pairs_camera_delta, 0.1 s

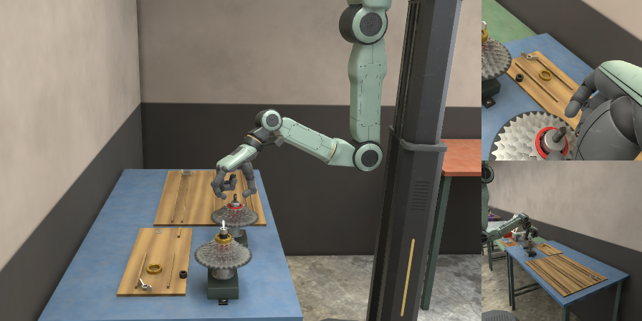R -19 114 1367, 1 99 10, -92 5 -39, 31, tips 21 21 131, 22 91 132, 8 52 89, -13 48 80. Base. Camera 678, 2 -95 -30

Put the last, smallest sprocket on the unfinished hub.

position x=-1 y=-27 z=-7 rotation rx=+6.9 ry=+0.1 rz=+1.0 grip=+1 thumb thumb_x=+0 thumb_y=-1 thumb_z=+1 index index_x=+0 index_y=-1 index_z=+0 middle middle_x=+0 middle_y=+0 middle_z=+0 ring ring_x=+0 ring_y=+0 ring_z=+0
